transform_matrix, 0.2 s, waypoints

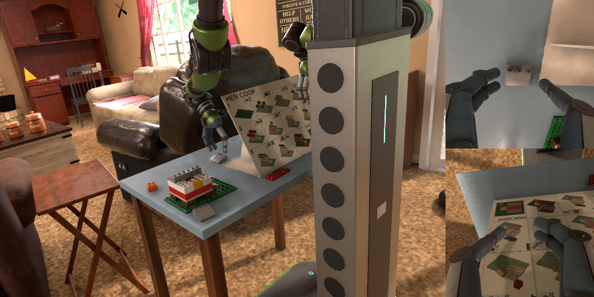R 222 -280 197, -1 0 -100, 0 100 0, 42, tips 0 -30 145, 12 30 146, -12 29 147. L 437 24 54, -7 -7 -99, -100 1 7, 59, tips 0 39 145, 12 -37 146, -12 -38 146. Base. Camera -513 735 462, 75 -58 -33, -64 -76 -13
right matrix: -1.000 0.001 -0.005 0.222 0.001 1.000 0.000 -0.280 0.005 0.000 -1.000 0.197; gripper: 0.042; thumb: 0.000 -0.030 0.145; index: 0.012 0.030 0.146; middle: -0.012 0.029 0.147
left matrix: -0.005 -0.997 -0.073 0.437 -0.998 0.010 -0.068 0.024 0.069 0.073 -0.995 0.054; gripper: 0.059; thumb: 0.000 0.039 0.145; index: 0.012 -0.037 0.146; middle: -0.012 -0.038 0.146
base: 0.000 0.000 0.000

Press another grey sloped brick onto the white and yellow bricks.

right matrix: -1.000 0.001 -0.004 0.222 0.001 1.000 -0.001 -0.280 0.004 -0.001 -1.000 0.197; gripper: 0.043; index: 0.012 0.029 0.147
left matrix: -0.005 -0.997 -0.073 0.437 -0.998 0.010 -0.068 0.025 0.069 0.073 -0.995 0.033; gripper: 0.060; index: 0.012 -0.038 0.147; middle: -0.012 -0.038 0.147
